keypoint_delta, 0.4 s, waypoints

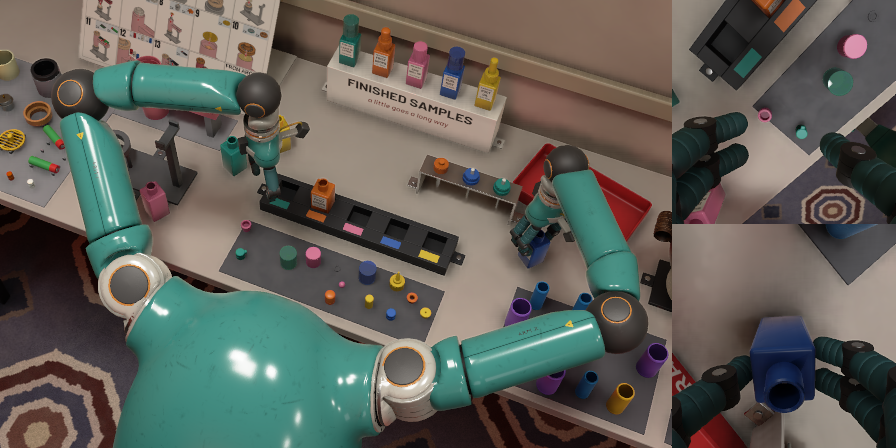R 408 1454 922, -1 100 0, -89 -1 -45, 35, tips 0 -27 146, 12 26 147, -12 26 147. L -104 1338 972, 0 100 0, 31 0 -95, 46, tips 0 32 145, 12 -31 147, -12 -31 147. Base. Camera 1520, 1 84 55, 100 -2 0

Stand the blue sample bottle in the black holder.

R499490500485500492516500508t500517494i500488497m500488497 L500500500501500496499500504t500500500m500500500
